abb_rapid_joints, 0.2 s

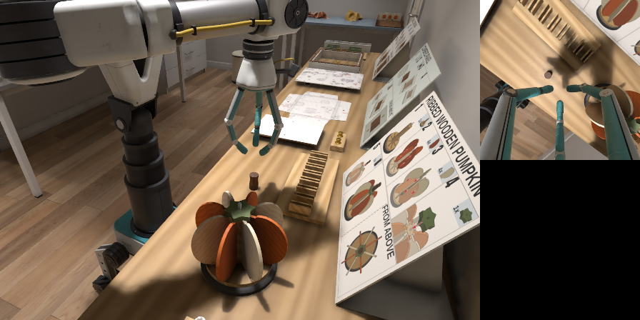R joints 107 43 -94 103 -81 92 -47, 497 -120 950, 0 -1 -100, 30 -95 1, 32, tips 0 -23 199, 19 11 199, -19 11 199. Torso joints 280. Camera 757 -675 1303, -40 75 -53, 88 48 1
MoveAbsJ [107.2,42.7,-94.1,103.3,-81.3,92.1,-47.1], vmax, fine, tool0;
g_MoveTo 31.9;
Set_thumb [0.0,-22.5,198.7];
Set_index [19.4,11.4,198.5];
Set_middle [-19.0,11.0,199.1];
Set_torso [279.9];

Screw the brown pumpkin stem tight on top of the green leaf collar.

MoveAbsJ [101.9,38.5,-96.0,105.4,-85.7,86.9,-49.9], vmax, fine, tool0;
g_MoveTo 37.5;
Set_thumb [0.0,-24.9,199.6];
Set_index [21.7,13.0,199.3];
Set_middle [-21.9,12.7,199.9];
